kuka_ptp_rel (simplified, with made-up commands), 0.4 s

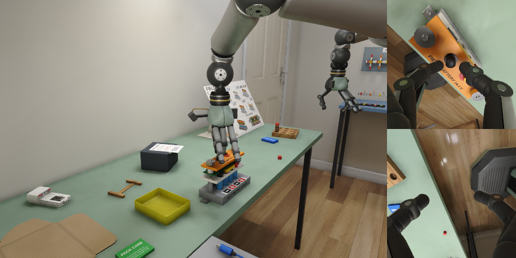R joints 119 59 -125 120 -75 7 -32, 447 -322 177, 0 -1 -100, -100 1 0, 62, tips 0 -41 138, 23 102 129, 0 39 140, -23 101 131. L joints 114 59 -128 105 -70 8 -77, 491 378 136, -1 0 -100, 86 -50 -1, 22, tips 0 20 145, 23 -103 129, 0 -19 146, -23 -102 130. Torso joints 741. Base. Camera -48 949 428, 73 -63 -27, -66 -75 -1

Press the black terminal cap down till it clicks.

R: GRIP(62.4)
L: PTP_REL {A1 -0.72, A2 -0.07, A3 -0.10, A4 -0.25, A5 0.61, A6 -0.40, A7 -0.11}
L: GRIP(22.0)
